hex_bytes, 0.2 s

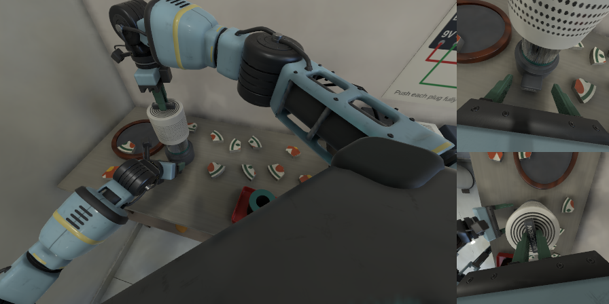R -200 324 450, 0 100 0, 0 0 100, 15. L -211 520 362, 8 72 69, 99 1 -13, 80. Base. Head -30 51. Camera 1351, 0 78 63, 100 0 0

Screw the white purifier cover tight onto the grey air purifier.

8037FD978800800800FF078780291880080080045D800800800800800
